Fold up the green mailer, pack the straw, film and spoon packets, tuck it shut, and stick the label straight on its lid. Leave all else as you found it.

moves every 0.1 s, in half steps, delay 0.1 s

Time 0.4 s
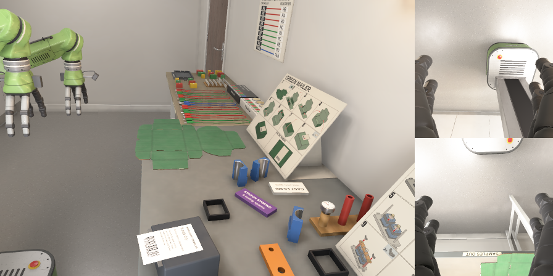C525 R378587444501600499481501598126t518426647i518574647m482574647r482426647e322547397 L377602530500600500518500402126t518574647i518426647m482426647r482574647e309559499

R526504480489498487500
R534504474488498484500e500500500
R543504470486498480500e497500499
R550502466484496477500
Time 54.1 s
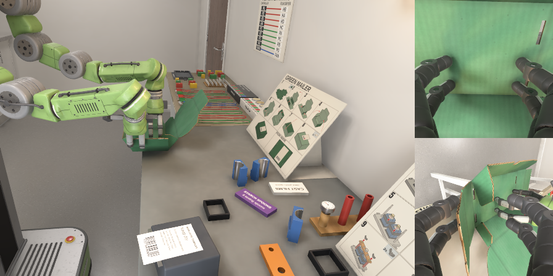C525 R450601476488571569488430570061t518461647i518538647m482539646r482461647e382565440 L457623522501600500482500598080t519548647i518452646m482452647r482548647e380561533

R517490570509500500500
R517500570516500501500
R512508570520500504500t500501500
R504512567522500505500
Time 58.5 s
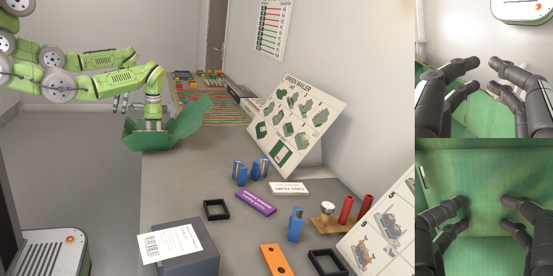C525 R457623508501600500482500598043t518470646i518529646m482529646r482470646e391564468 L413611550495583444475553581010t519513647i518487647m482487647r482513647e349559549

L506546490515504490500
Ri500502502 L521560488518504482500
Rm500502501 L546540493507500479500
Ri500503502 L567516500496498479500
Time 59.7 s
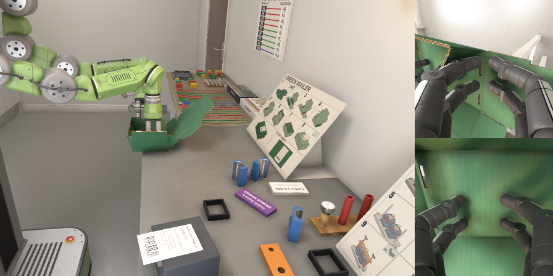C525 R457623508501600500482500598042t518470647i518528646m482530647r482469647e391565468 L440621539509584447486554583008t519513647i518489646m482487647r482513647e361568550

Ri500507502 L492500448i500497501
Rr500503500 L490502462i500496502
L492502479i500498501
Ri500507502 L500504504i500499500
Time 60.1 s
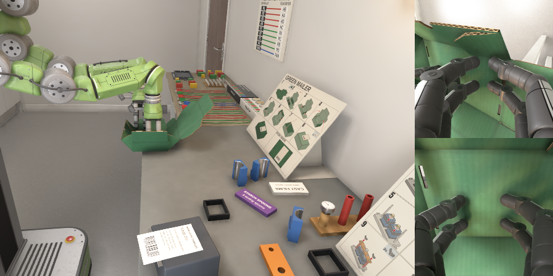C525 R457623508501600500482500598043t518470647i518529646m482530647r482469647e391565468 L440620530510584447486554583010t518513646i518486647m482487647r482513647e359569546

Ri500508502 L512504534i500501500
L521500565
Rr500503500 L522496590
Rt500499500i500508502 L521498597497494499500
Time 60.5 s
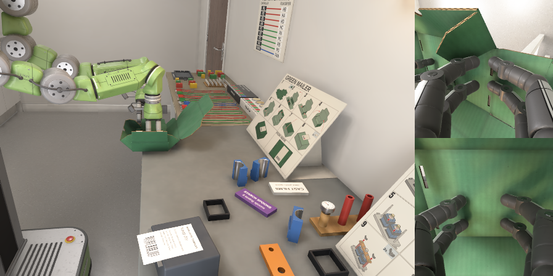C525 R457623508501600500482500598043t518470647i518529646m482531647r482470647e391565468 L443620541510584446486554583010t519513647i518487647m482487647r482513647e364567550

L528502593493484499500
L542502584489476496500
L553502576488472495500
Ri500509502 L567502563489476496500
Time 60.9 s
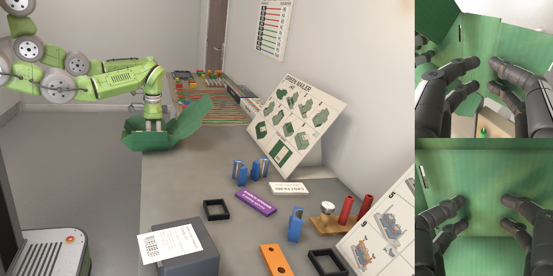C525 R457623508501600500482500598043t518470647i518529646m482531647r482470647e391565468 L451620559519579442476561576010t519513647i518487647m482487647r482513647e371565560

L584502543492484497500
Rm500500499 L593502525496492497500
Rm500500499r500503500 L590502511498496496500
Rm500499500 L581500502498498496500
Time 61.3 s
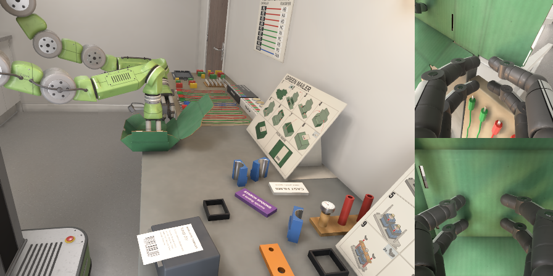C525 R457623508501600500482500598044t518470647i518529646m482530646r482470647e391565468 L468621566524576439472565570010t519513647i518487647m482487647r482513647e387556569

Ri500510502 L557498481501498497500
L531498454504498500500
L491500446513500505500
L457494459523500506500
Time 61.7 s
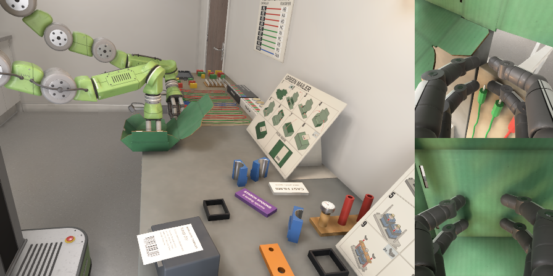C525 R457623508501600500482500598044t518470647i518529646m482530646r482470647e391565468 L475621560523578441471563572009t519513647i518488647m482487647r482513647e392553566

L434496470521500507500i500499500
L427502474512500505500
Ri500511502r500503500 L431502474
L433504468e435538472
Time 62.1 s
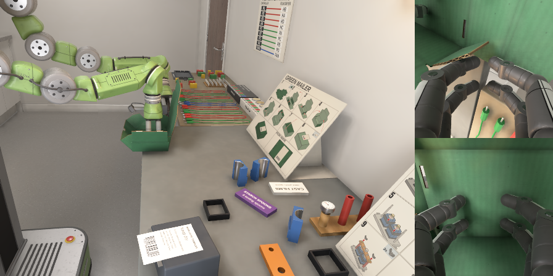C525 R457623508501600500482500598044t518470647i518529646m482530647r482470647e391565468 L462620555521584450468554578010t519513647i518487647m482487647r482513647e377562557

L446502458e446532471
L463502447
L483500444498514501500
L499502449498526501500
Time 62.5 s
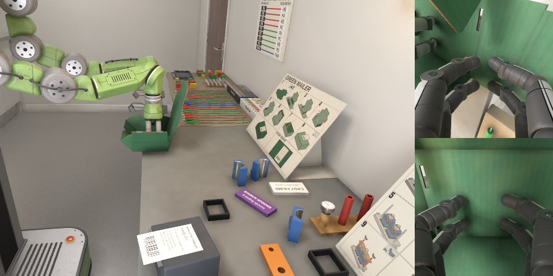C525 R457623508501600500482500598044t518470647i518530646m482530647r482470647e391564468 L454620545520584449471554579010t519513647i518487647m482487646r482513647e368567552

L514500455500530500500i500499500
L517500458500526500500
L521500461500518500500
Ri500511502 L522500464
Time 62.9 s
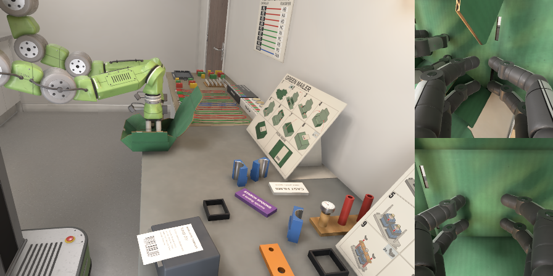C525 R457623508501600500482500598044t518470647i518530646m482530647r482470647e391564468 L457621536510584447485554583011t519513647i518486647m482488646r482513647e376564551

L516500474
L505500491t500502500i500499500m500497501r500502500
Rr500502500 L481498521t500507500i500493500m500490501r500507500
Ri500512502 L460496549t500512500i500488500m500482501r500513500
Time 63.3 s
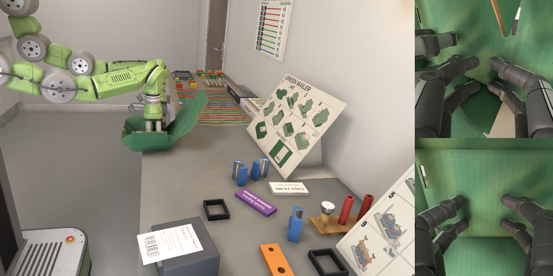C525 R457623508501600500482500598044t518470647i518530646m482530647r482470646e391564468 L458620534510584447486554583015t519516647i518485647m482485647r482515647e376564550

Rt500501500 L450498574497496504500t500516500i500484500m500477500r500516500
L453498586496494504500t500517500i500482500m500474498r500518500
L465496573491486509500t500515500i500486500m500487499r500514500
Rm500498500 L475496548486476516500t500512500m500497500r500511500
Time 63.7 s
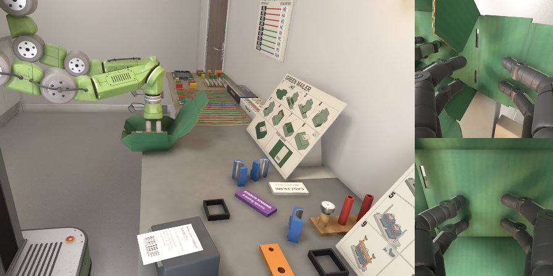C525 R457623508501600500482500598044t518471646i518531646m482530647r482471646e391564468 L449619549511582444480557580051t519532646i518465647m482459646r482532647e370564555

L484496530483472520500t500511500m500503501r500510500
Rt500499500i500510502 L488498521481470521500t500509500r500509500
Ri500510503r500500501 L492496520480470519500m500502500r500508500
Ri500509503 L491494518480470519500i500501500r500505500
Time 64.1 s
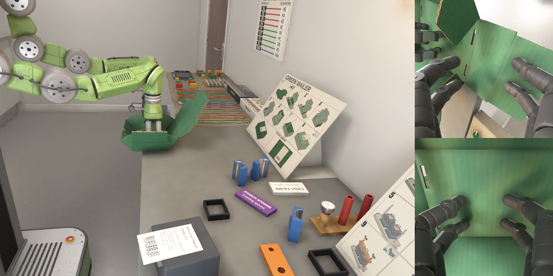C525 R457623508501600501482500598045t518470646i518531646m482530647r482472646e391564468 L446618554513576437457562566066t519544646i518462647m482461647r482538646e370562559

Rr500499501 L490494516480470519500t500494500i500508499m500507499r500494500
Rm500501500 L490494516481468521500t500486499i500517497m500516497r500482498
Rr500499500 L492492515482470518500t500480497i500524494m500524494r500474494
Ri500509502 L493492517482470518500t500501501i500492501m500494501r500506501
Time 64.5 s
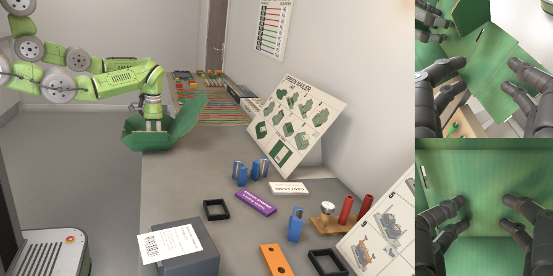C525 R457623508501600501482500598045t518470646i518531647m482529647r482471647e391564468 L444616557518569430437563546037t519530645i518478644m482476644r482523644e368561562

Rr500498500 L492492515482470518500
L492492515482470518500m500484503
Ri500509502 L492492515482470518500t500503500
L492492515482470518500
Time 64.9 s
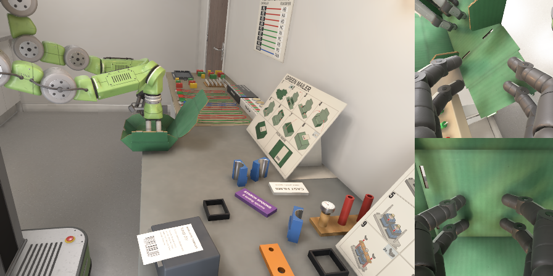C525 R457623508500600501482499598045t518470646i518531647m482530647r482471646e391564468 L443614561525563426422558523059t519538647i518463647m482463647r482537647e365560563

L492492515482470518500
Ri500508503r500498501 L492492515482470518500
L492492515482470518500
L491492513482470518500
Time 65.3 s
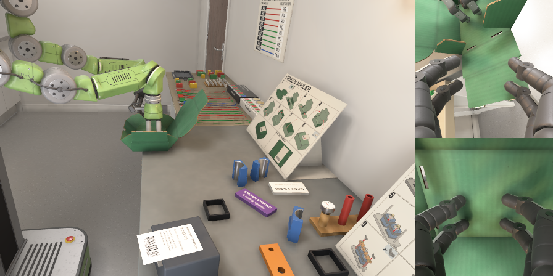C525 R457623508500600501482499598044t518470646i518530647m482530647r482470646e391564468 L441612564534557425413549498060t519538647i518462647m482462647r482538647e362559564

L491492513482470518500
Ri500509502 L491492513480470519500
L492492515482470518500
L492490515481470516500
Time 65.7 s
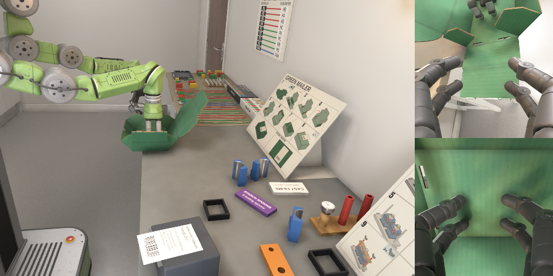C525 R457623508500600501482499598044t518470646i518530647m482530647r482470647e391564468 L440611567543552426411535473060t519538647i518462647m482462647r482538647e358559563

Rr500498501 L491492513481470516500
L491492513482470518500
L491492513482472518500
Rr500497500 L491492513482472518500
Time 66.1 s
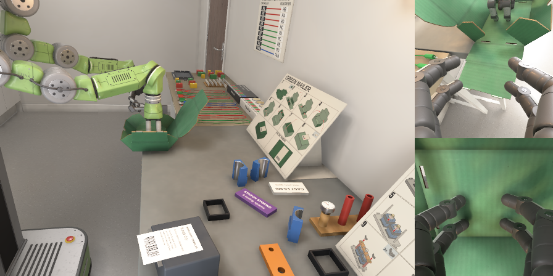C525 R457623508501600501482499598045t518470646i518530647m482530647r482471647e391564468 L438609571553548430416520450060t519538647i518462647m482462647r482538647e353558562

L495494507488480512500
hold
Ri500508502r500497501
hold
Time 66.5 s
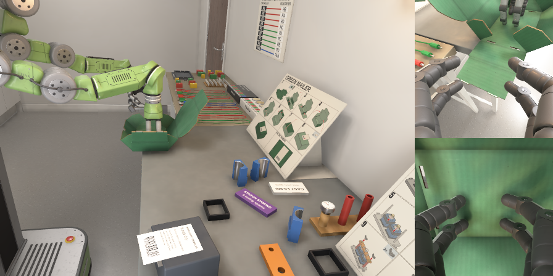C525 R457623508501600501482499598044t518470646i518530647m482530647r482470646e391564468 L438608572556547432419512442060t519538647i518462647m482462647r482538647e351558560

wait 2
Lt500502500i500498500m500498500r500502500
Lt500516501i500484501m500484501r500516501
Ri500508501r500498501 Lt500538496i500461496m500461496r500539496
Lt500550486i500451488m500450488r500552487
Lt500543481i500455482m500455483r500547481
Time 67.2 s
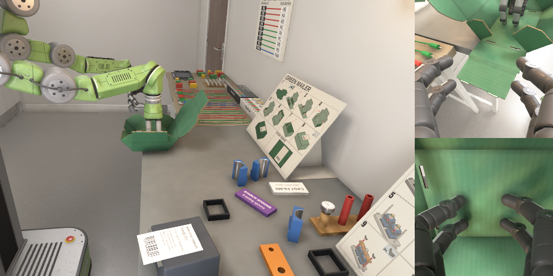C525 R457623508501600501482500598045t518470646i518531646m482530647r482470646e391564468 L438608572556547432419512442115t519566646i518436647m482436647r482565647e351558560

Lt500525485i500471484m500471484r500528484
Lt500511492
Ri500507502 Lt500507494
Lt500505494m500497498
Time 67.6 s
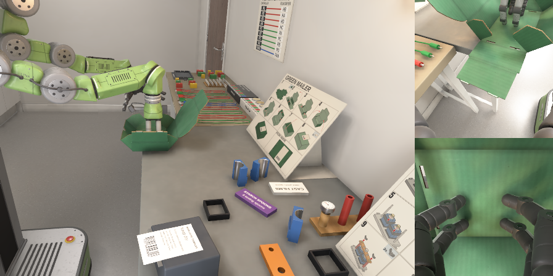C525 R457623508501600500482500598045t518470646i518531646m482530646r482470646e391564468 L438608572556547432419512442126t519598631i518400630m482400630r482601629e351558560

Rr500497501
hold
L501510488497500499500t500501499
L506532462493502495500
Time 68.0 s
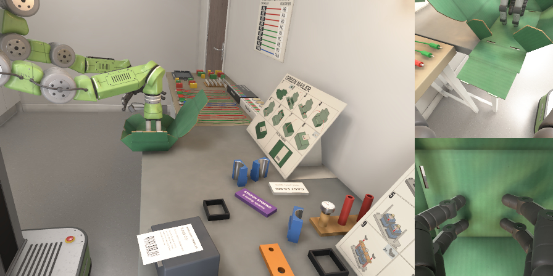C525 R457623508501600500482500598045t518470646i518531646m482530646r482470646e391564468 L438608572556547432419512442126t519600627i518400630m482397628r482601629e351558560

L509550437490504494500
L514554428490506494500
L517546431493504495500
Rt500500501i500506503 L518532437
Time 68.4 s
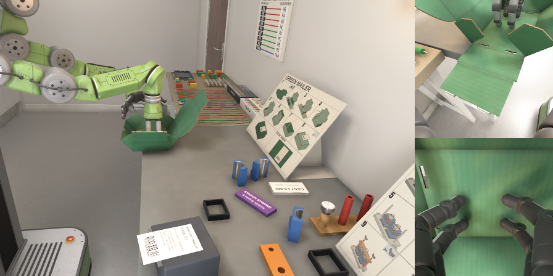C525 R457623508501600500482500598045t518470646i518531646m482530646r482470646e391564468 L440616561556541428418512444126t519600627i518400630m482397628r482601629e352563558

L518522442499500498500
L522516445
L526514454
L531508471498500501500
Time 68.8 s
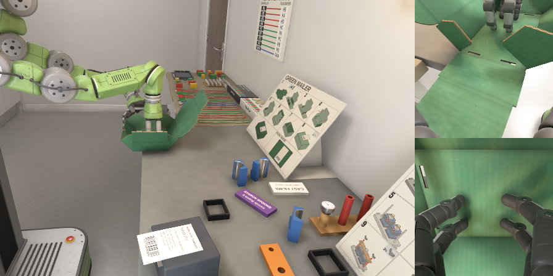C525 R457623508501600500482500598044t518470647i518530647m482530646r482469647e391564468 L445622548556539427418512444126t519600627i518400630m482397628r482601629e353566554

L534502488
L537496497499500503500
Rt500500499 L534496497500506504500
Re496506497 L524498490498514505500e542502517
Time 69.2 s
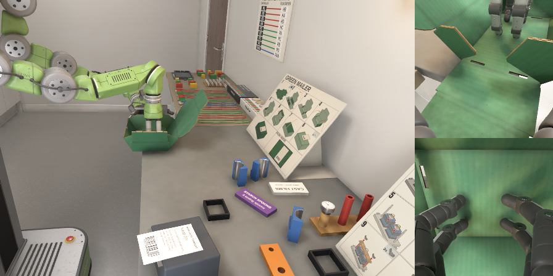C525 R457623508501600500482500598044t518470647i518530647m482530646r482469647e391564468 L452623545554539426417511445126t519601627i518400630m482397628r482601629e359566556

Re496504497 L516498483498520505500e545504518
Rr500499500 L512498479498524505500
Ri500507501 L512496479498524505500
L512496479497524508500t500501500
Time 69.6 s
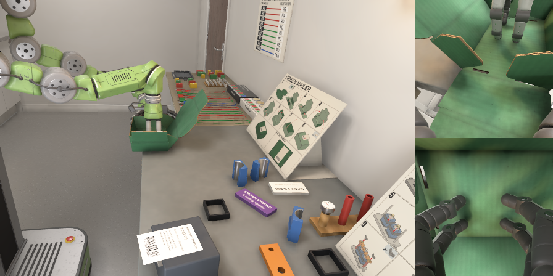C525 R457623508501600501482499598044t518470646i518530647m482530646r482469647e391564468 L454622542541539418410507458126t518601627i518400630m482397628r482601629e369565560

L510496479497524508500
Rr500499501 L510496479497524508500
Ri500506502 L507498483499522507500t500499501i500501501m500501501r500499501
L503496487498514505500t500495503i500506504m500506504r500494504
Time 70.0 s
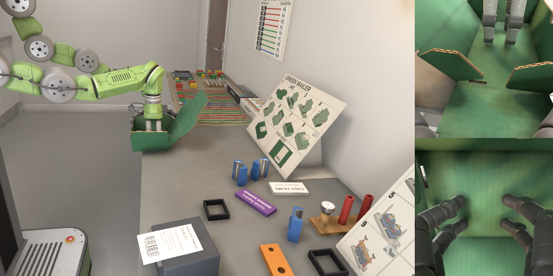C525 R457623508501600501482500598045t518470646i518531646m482530646r482469646e391564468 L456622538525538411403502474126t518602626i518400630m482397628r482601629e382560564

L496496496499506503500t501490506i500514509m500513509r500487509
Rr500500501 L492496497498504501500t501483510i500525514m500524515r500475514
L492496497498504501500t501477513i500537516m500536517r500463517
L494496496496502500500t500484509i500529511r500469513
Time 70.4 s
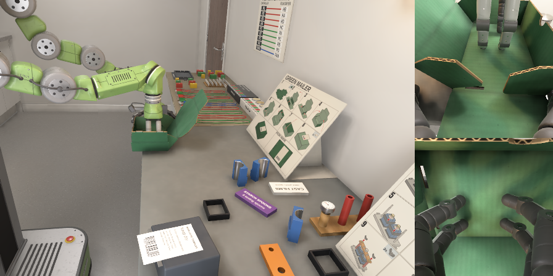C525 R457623508501600500482500598045t518470646i518531646m482530646r482469647e391564468 L455621537519537409402501480126t518590634i518417641m482415640r482590637e383559565

L494496496496502500500t500483509i500524506m500524506r500469510
Ri500506502 L495498494t500489507i500509503m500511503r500478508
Rr500503500 L495498494498502501500t500497503i500501501m500501500r500490504
L494496492t500503498i500498500m500497500r500502500
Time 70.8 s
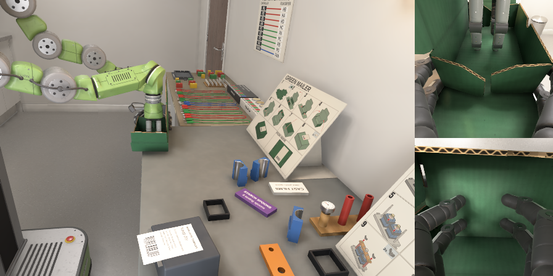C525 R457623508501600500482500598044t518470646i518530646m482530646r482468647e391564468 L453621537517535408402501482125t518576643i518435648m482434648r482576644e384558565

L494496492498500501500t500499499i500505499m500504499r500499501
Ri500505502r500504500 L493498490496500502500t500499500i500504500m500504500r500499501
L492498493496502500500t500491505i500511500m500510500r500492504
Rr500504500 L492498493t500492504i500510501m500509501r500494504
